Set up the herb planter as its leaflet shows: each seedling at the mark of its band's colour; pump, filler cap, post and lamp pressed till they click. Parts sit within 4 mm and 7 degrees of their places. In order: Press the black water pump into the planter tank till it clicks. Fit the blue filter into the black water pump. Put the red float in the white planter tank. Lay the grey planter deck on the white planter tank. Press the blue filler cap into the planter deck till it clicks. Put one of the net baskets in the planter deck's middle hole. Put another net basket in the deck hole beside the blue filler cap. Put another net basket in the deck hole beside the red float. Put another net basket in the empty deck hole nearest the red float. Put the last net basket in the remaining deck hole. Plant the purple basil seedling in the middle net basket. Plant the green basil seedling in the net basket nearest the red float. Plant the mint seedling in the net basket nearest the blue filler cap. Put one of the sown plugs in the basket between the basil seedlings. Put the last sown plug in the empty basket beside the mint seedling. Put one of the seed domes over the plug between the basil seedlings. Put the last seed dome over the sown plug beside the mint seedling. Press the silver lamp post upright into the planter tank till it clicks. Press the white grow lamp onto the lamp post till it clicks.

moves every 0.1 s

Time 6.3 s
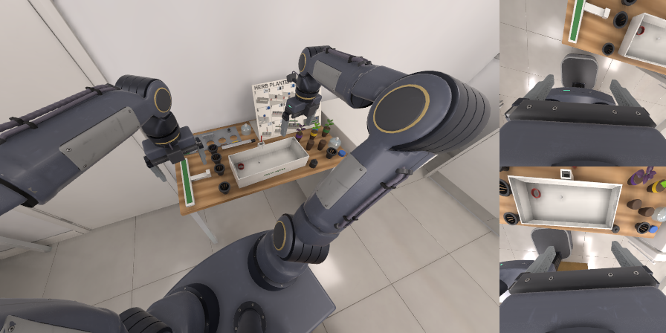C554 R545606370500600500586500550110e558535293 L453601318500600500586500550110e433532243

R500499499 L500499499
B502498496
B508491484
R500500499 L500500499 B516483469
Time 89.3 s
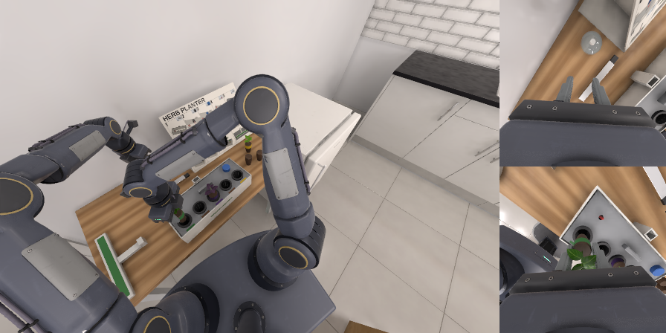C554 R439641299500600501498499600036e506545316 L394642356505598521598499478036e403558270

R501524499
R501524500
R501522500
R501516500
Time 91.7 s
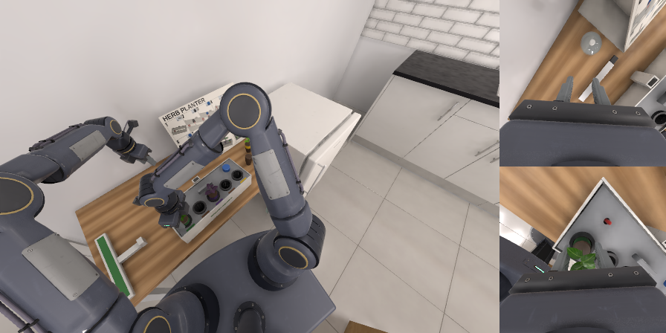C554 R440653299500600500498500600046e501549318 L394642356505598521598499478036e403558270

R501468499
R501464500
R505468506
R510473515
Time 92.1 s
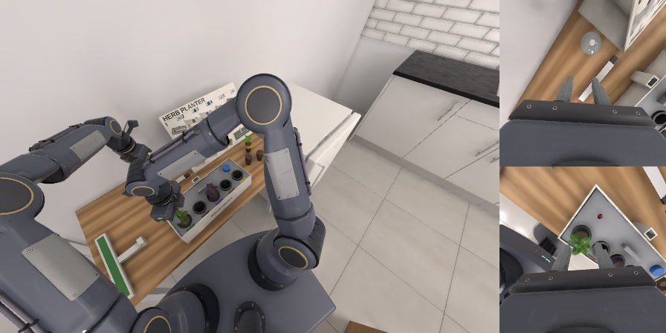C554 R441638300500600501498499600046e509544316 L394642356505598521598499478036e403558271

R518482529e528497509
R525488541499499500500
R529493546
R529496546500500500528
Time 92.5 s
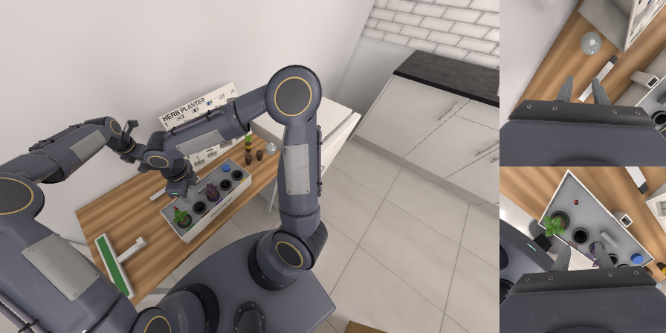C554 R450632317500600499497501600046e522543319 L394642356505598521598499478036e403558270

R529499546
R528501546
R528502548
R527503548501499500500
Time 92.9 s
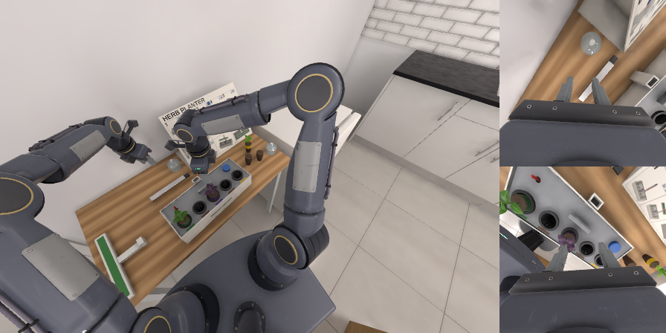C554 R461633335500600499497501600060e533543321 L394642356505598521598499478036e403558270

R526505546
R526505547
R527505548
R527505547
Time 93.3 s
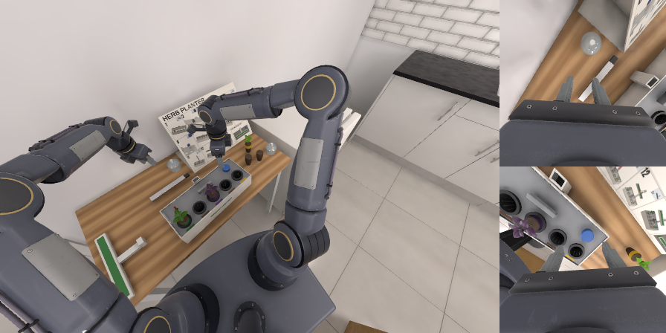C554 R474635359500600500496500600074e538546325 L394642356505598521598500478036e403558270

R527504548
R527503547
R527503546
R526504547
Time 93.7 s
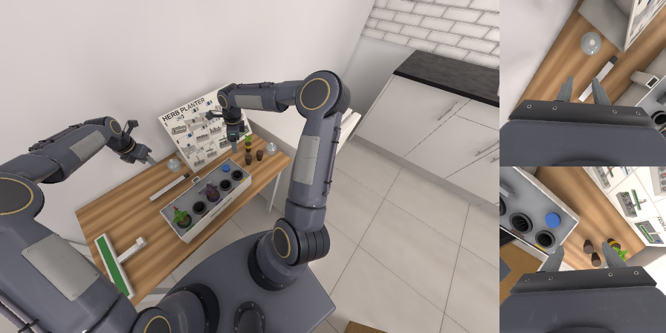C554 R486637380500600500496500600074e541551331 L394642356505598521598500478036e403558270

R527505547500499500500e504522521
R526507546
R522511539
R516515528
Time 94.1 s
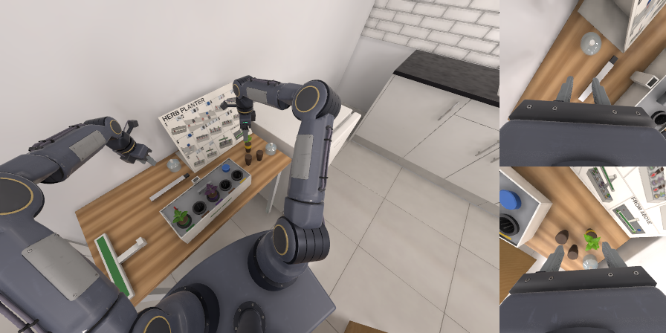C554 R496640398499600499495501600074e542561339 L394642356505598521598500478036e403558270

R509516514
R503515504
R500508499
hold
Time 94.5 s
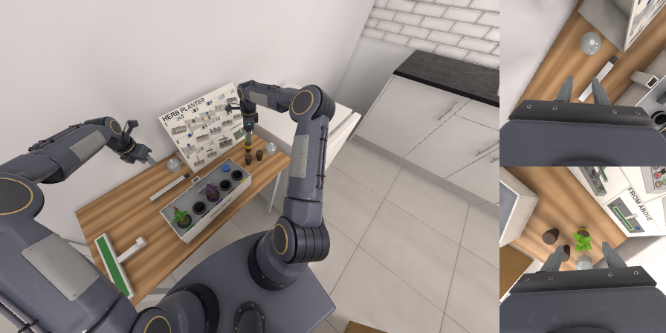C554 R499647404500600499495501600074e542565342 L394642356505598521598500478036e403558270

hold
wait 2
R499499498
hold
hold
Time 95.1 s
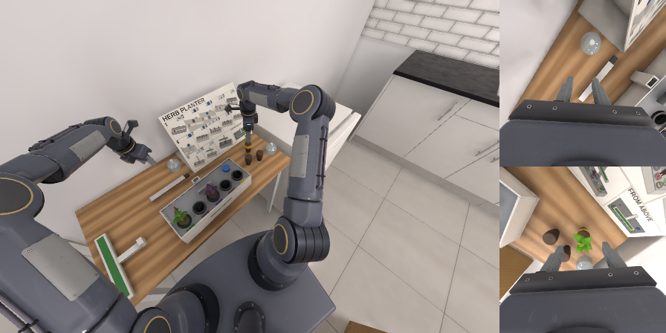C554 R499647404500600500495500600074e542565342 L394642356505598521598500478036e403558270

hold
R499510499500501500500
R498522499501502500500
R499530499
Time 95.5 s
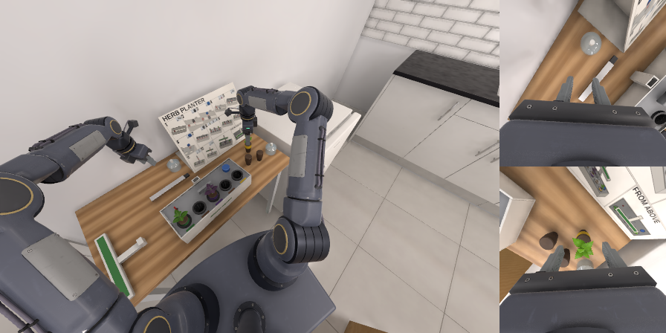C554 R498652404500600500496500600074e541566343 L394642356505598521598500478036e403558270

R500532499
R500527498
R500518499500500500460
R500509499500500500460
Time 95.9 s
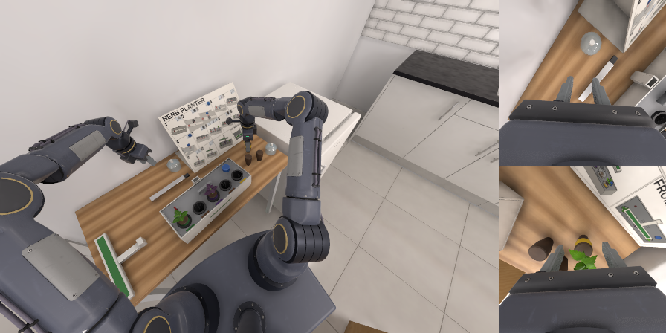C554 R498664404500600500497500600074e540571346 L394642356505598521598500478036e403558270

R501503499500500500460
hold
R500499499500500500460
R499499499500500500472
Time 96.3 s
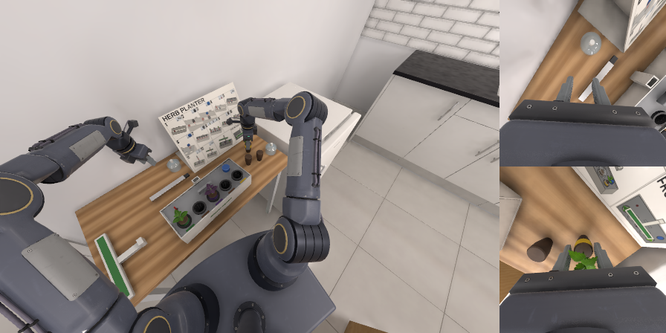C554 R498665404500600500497500600036e540572346 L394642356505598521598500478036e403558270

hold
hold
hold
R500489498
R499478496
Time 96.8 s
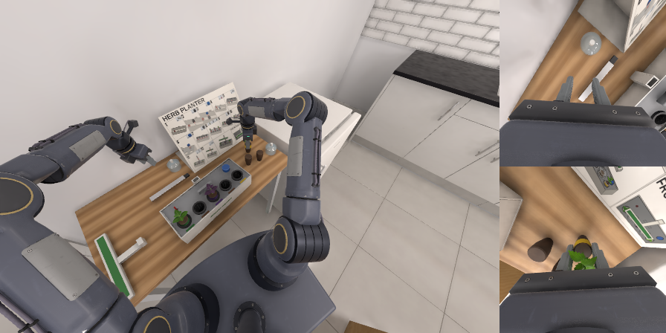C554 R498663403500600500497500600034e540571346 L394642356505598521598500478036e403558270

R496468486
R492463475
R489464466e505474480
R487468461e506475479
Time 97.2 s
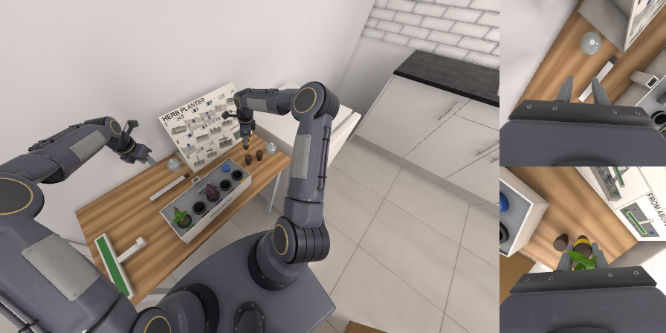C554 R495648394500600500497500600034e542560338 L394642356505598521598500478036e403558270

R489475458
R490479453
R492484451
R492487450
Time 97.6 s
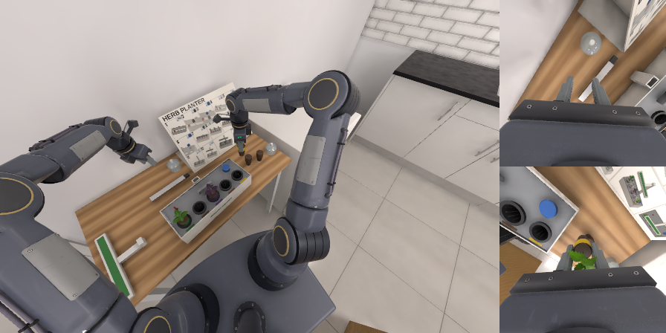C554 R491640377500600500497500600034e545549327 L394642356505598521598499478036e403558270

R491490450
R491492452
R493498458
R495505468
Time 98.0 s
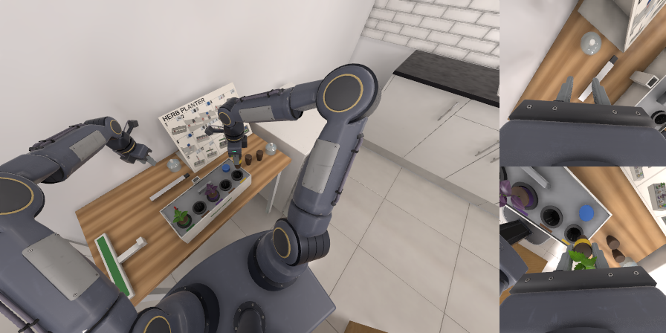C554 R487637355500600500497500600034e547542318 L394642356505598521598499478036e403558271

R497514483
R499520494500500500500
R500523499
R501523499
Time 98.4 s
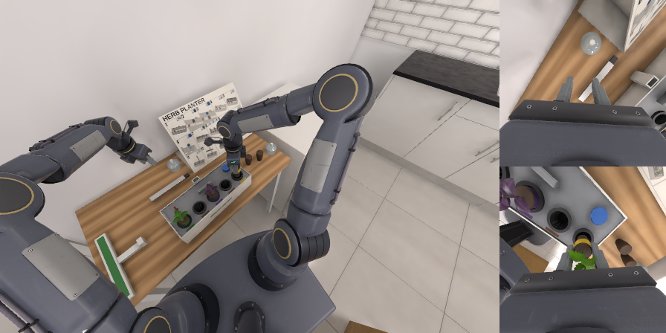C554 R486645350500600500497500600034e545543320 L394642356505598521598500478036e403558270

R501523499
R500520499
R500514499
R500508499
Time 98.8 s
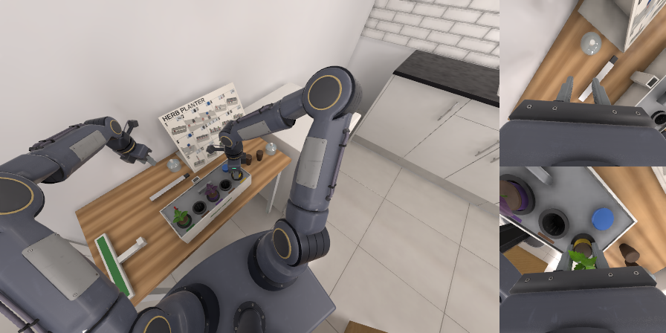C554 R486654350500600500497500600034e542546324 L394642356505598521598500478036e403558270

R501503499
hold
hold
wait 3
R500500500
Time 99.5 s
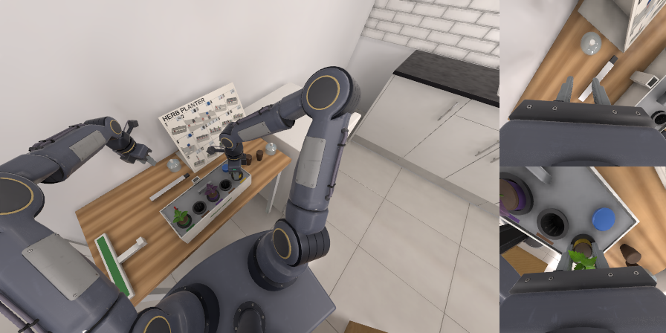C554 R486655350500600500497500600034e542547325 L394642356505598521598500478036e403558270

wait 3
R501499499500500500514
R501499499500500500512
hold
hold
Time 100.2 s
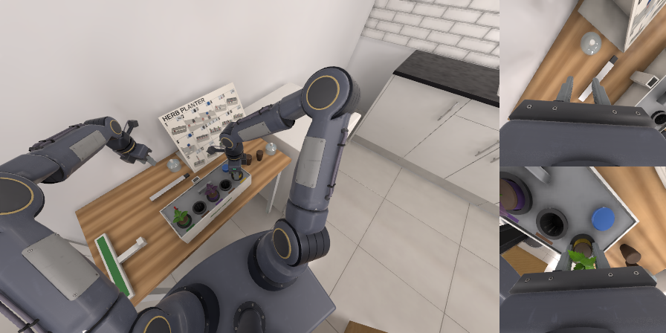C554 R486655350500600500497500600043e542547325 L394642356505598521598500478036e403558270

hold
hold
R500493499 L502502504
R500483499 L506505513
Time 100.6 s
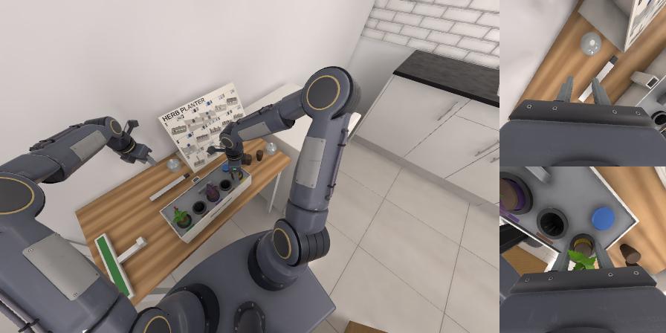C554 R486655350500600500497500600046e542546325 L394642356505598521598500478036e403559271

R500470499 L512510524
R500460499 L518514536500500501500
R505460505 L520519538
R513468516 L517525533
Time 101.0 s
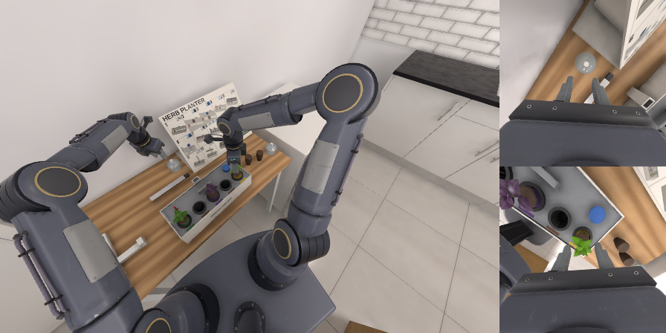C554 R487639351500600500497500600046e546542317 L401648371505598520598500478036e408569284

R521482527500500500512 L511525522500500500500
R527496536 L505521509
R530510539e507512516 L501512501
R531519540e507516522 L500505498
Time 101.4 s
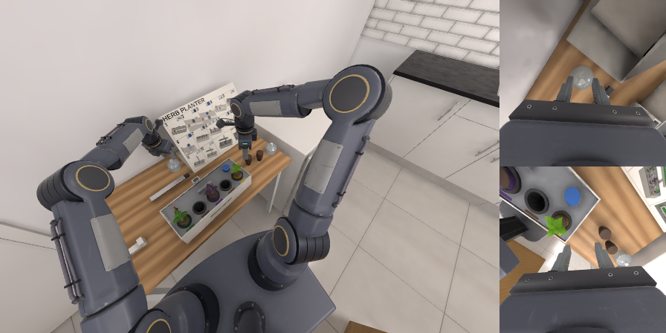C554 R498636366500600500497500600046e550543318 L404657377505598520598500478036e411577290

R530524539
R528525538 L499499499
R525527535
R521531530
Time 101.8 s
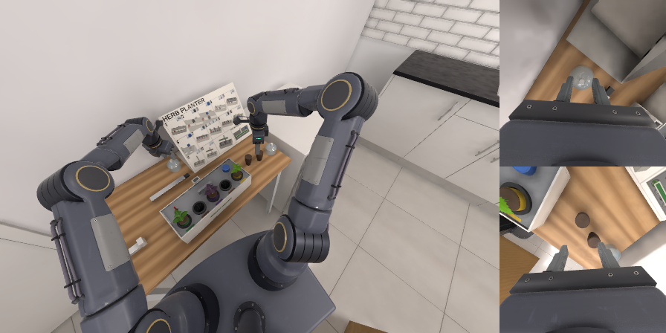C554 R510647383500600500497500600058e552552328 L404658377505598520598500478036e410577290

R514530521501499499500
R506523508
R500513500501500500500
R500505498
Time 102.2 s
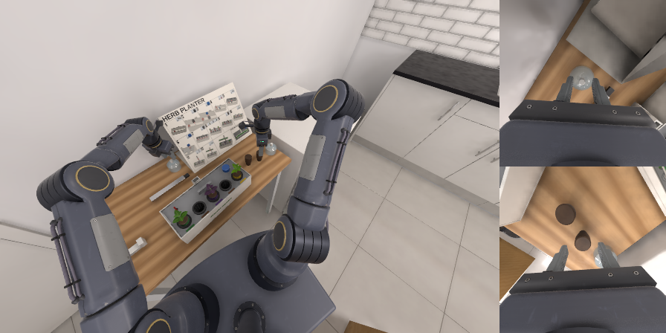C554 R514658389500600500496500600058e552558334 L404658377505598520598500478036e410577290

hold
hold
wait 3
R499498498 L499499498
hold
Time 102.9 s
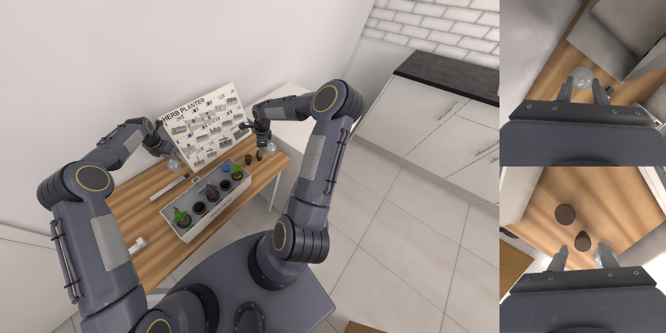C554 R514658389500600500496500600058e552557334 L404658377505598520598500478036e410577290

L499499498
R499499499
hold
R500500499
R500506499
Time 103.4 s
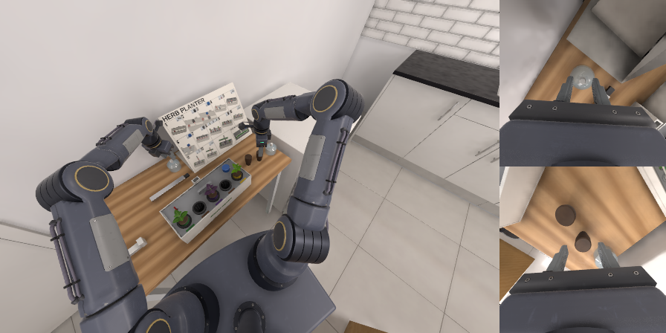C554 R514658389500600500496500600058e552558334 L403658376505598520598500478036e410577290

R499513499
R499513499
R499509499500500500471
R500505498
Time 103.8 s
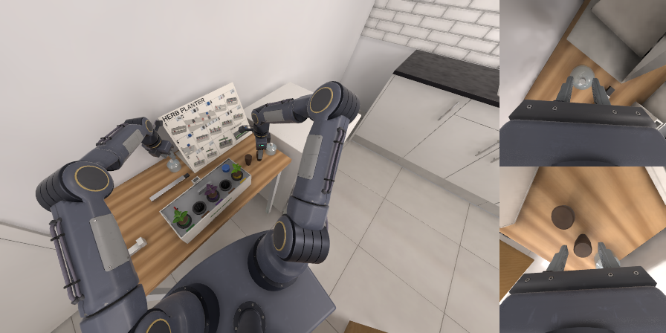C554 R514664389500600500496500600058e551560336 L403658376505598520598500478036e410577290

R500503498
hold
hold
hold
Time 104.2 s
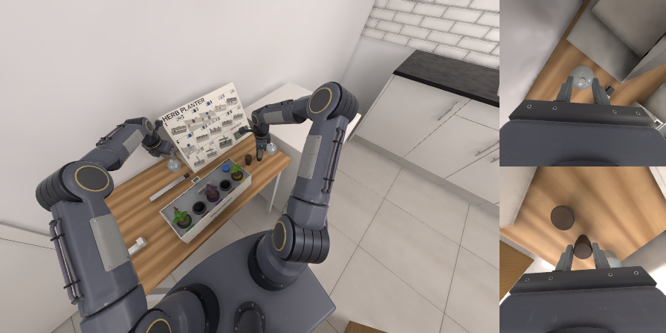C554 R514665389500600500496500600035e551560337 L403658376505598520598500478036e410577290

hold
hold
hold
R500488499
R498476499
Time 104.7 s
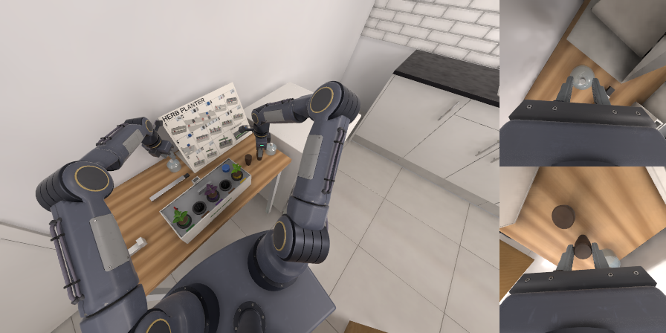C554 R514661389500600500496500600034e551559336 L403658376505598520598500478036e410577290

R492463495
R484456491
R476455487
R471459482
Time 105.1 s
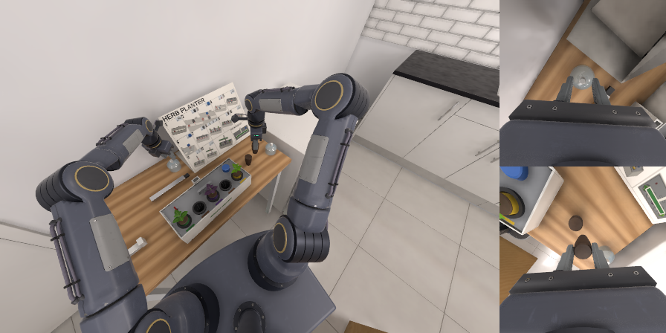C554 R506644385500600500496500600034e550552329 L403658376505598520598500478036e410577290

R468463478
R466468474
R466472470
R466475466e493493492
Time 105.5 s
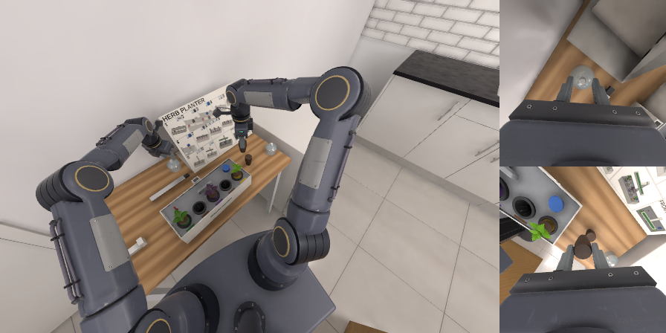C554 R491630373500600500496500600034e546546323 L403658376505598520598500478036e410577290

R466479463
R467481462
R469485460
R469487457
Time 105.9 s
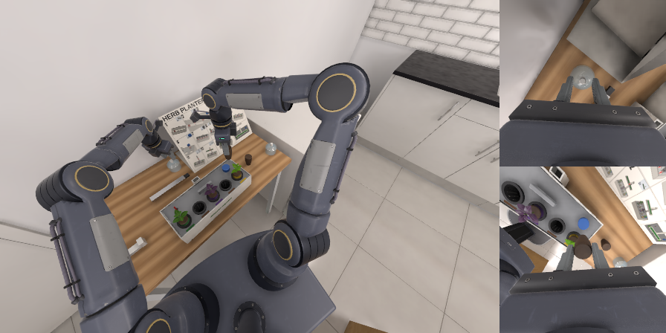C554 R477623356500600501496500600034e543542319 L403658377505598520598500478036e410577290

R470489457
R471491455
R472494455
R473497454
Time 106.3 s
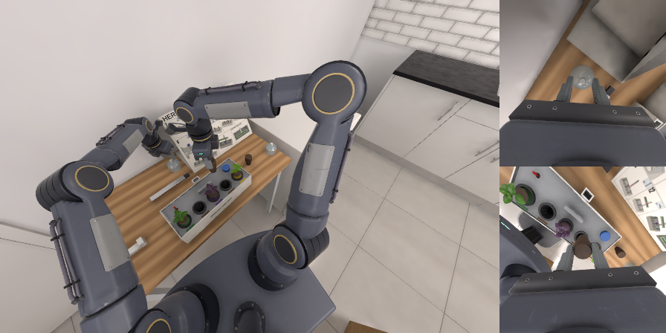C554 R464619337500600501496499600034e537540316 L403658377505598520598500478036e410577290

R474501454
R475506453
R477515456
R482524462
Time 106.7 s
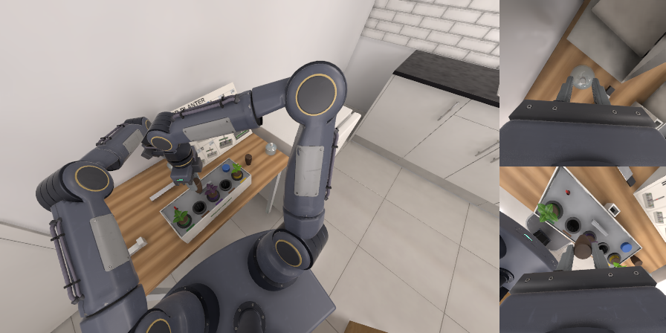C554 R454623320501600501496499600034e528540316 L403658377505598520598500478036e410577290

R488533473
R493539484
R498534493
R500528497
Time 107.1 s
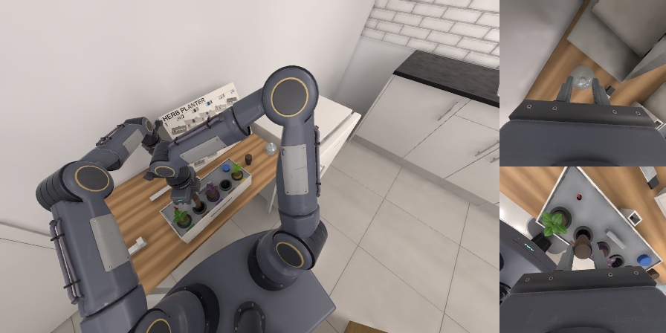C554 R451640312501600500496500600034e519543318 L403658377505598520598500478036e410577290

R501524499
R501525500e489510511
R501523500
R501521499
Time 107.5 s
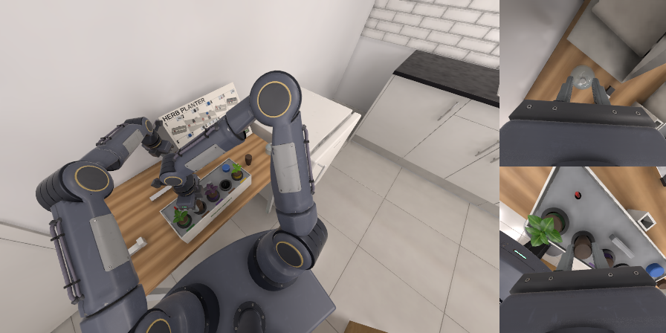C554 R451650312500600500496500600034e514547322 L403658377505598520598500478036e410577290

R500515499
R500509499
R501503499
R501501499
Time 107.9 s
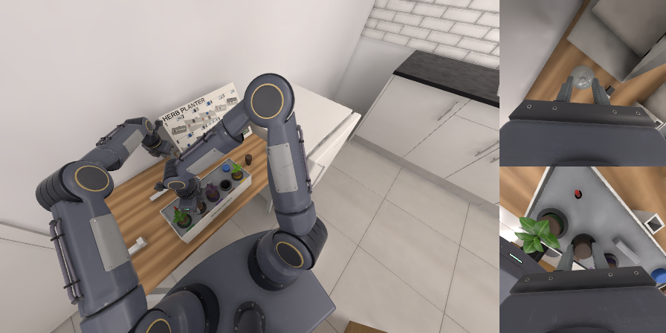C554 R451654312500600500496500600034e512548323 L403658377505598520598500478036e410577290

hold
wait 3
R501499500
hold
R501500500
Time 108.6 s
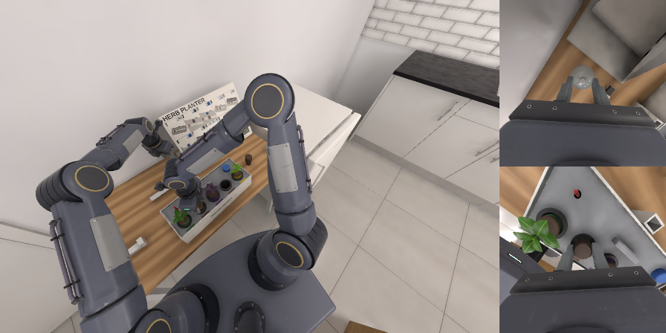C554 R451655312500600500496500600034e512548323 L403658377505598520598500478036e410577290

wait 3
R501499499500500500515
R500499499500500500512
hold
hold
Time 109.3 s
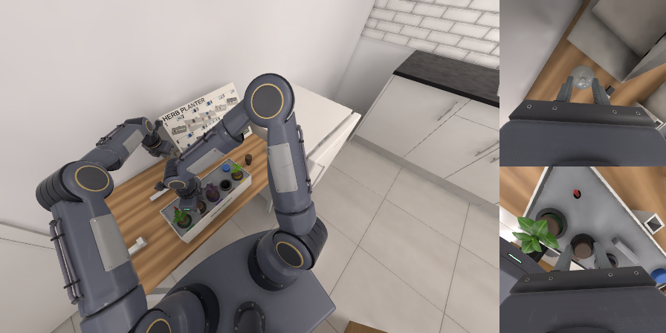C554 R451655312500600500496500600046e512548323 L403658377505598520598500478036e410577290

hold
hold
R501495499
R501486499
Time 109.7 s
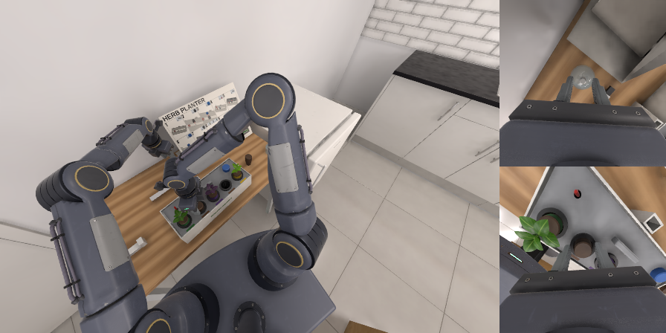C554 R451654312500600500496500600046e512548323 L403658377505598520598500478036e410577290

R498480507
R493480520
R492486533
R494492544
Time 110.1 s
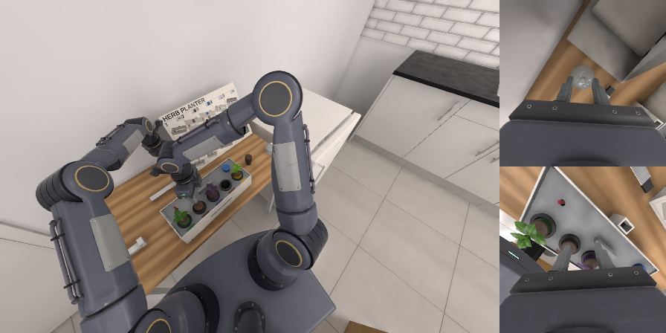C554 R448646320500600500496500600046e516547324 L403658377505598520598500478036e410577290

R500497550500500500512
R509500551
R517500547
R524500545
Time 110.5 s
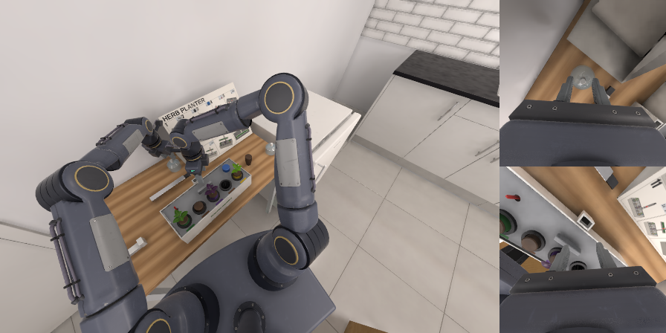C554 R453646344500600499496501600057e520551329 L403658376505598520598500478036e410577290

R530500543
R534501541e525506509
R536502536
R539502535
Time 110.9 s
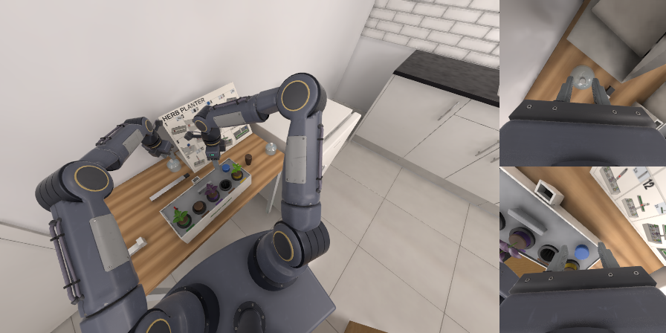C554 R468646362500600500496500600058e531553333 L403658376505598520598500478036e410577290

R541502532
R542503529
R543504527
R545507525
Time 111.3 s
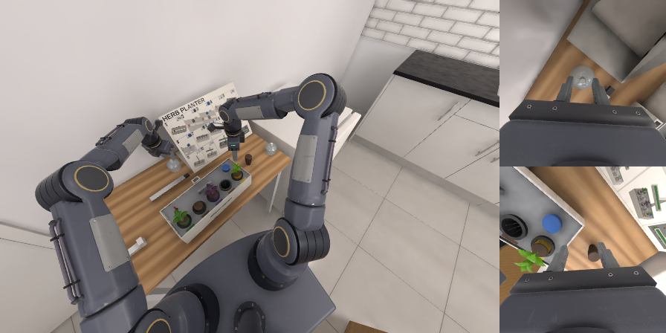C554 R487649376500600500496500600058e541554333 L403658376505598520598500478036e410577290

R541511521
R533516515
R521519509
R509518503
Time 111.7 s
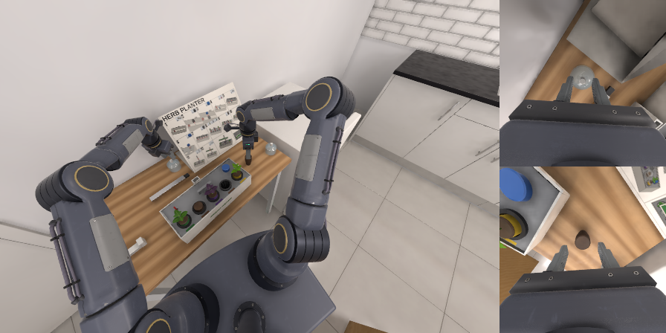C554 R499656382500600500496500600058e547556334 L403658376505598520598500478036e410577290

R501512499
hold
hold
R500499499
hold
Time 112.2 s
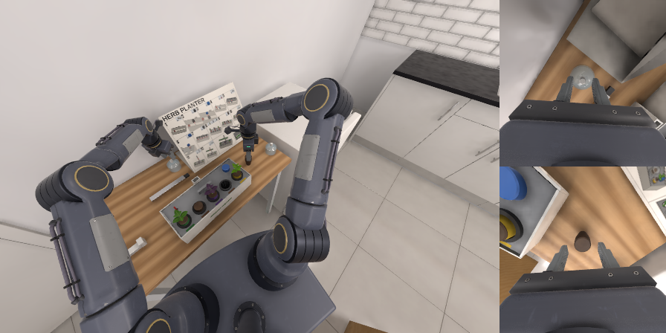C554 R499658382500600500496500600058e547557335 L403658376505598520598500478036e410577290

R500503499
R499509498
R499513498
R499511499
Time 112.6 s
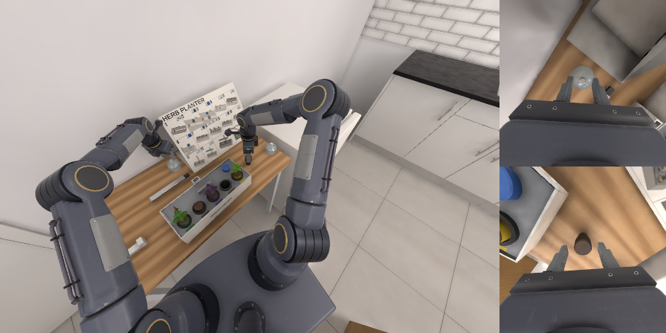C554 R499662382500600500496500600058e546559337 L403658376505598520598500478036e410577290

R500507499500500501472
R500504499
hold
hold
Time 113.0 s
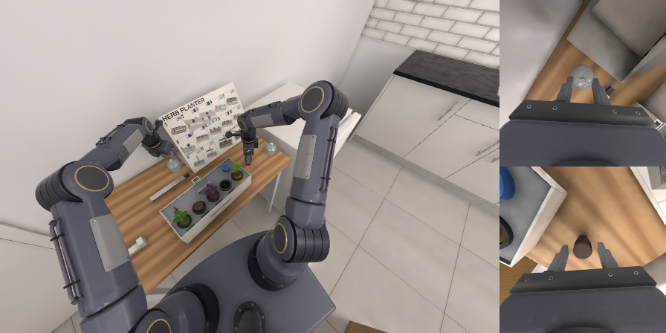C554 R499665382499600500496500600048e546560338 L403658376505598520598500478036e410577290

hold
hold
hold
R500499498500500500495
hold
R500499499
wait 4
R499499498
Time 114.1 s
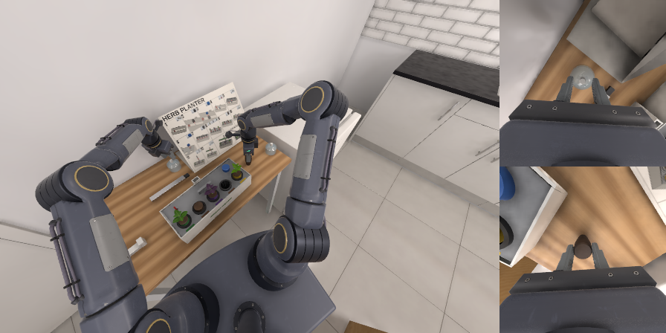C554 R499665382499600500496500600034e546560338 L403658376505598520598500478036e410577290

hold
hold
hold
R500488499
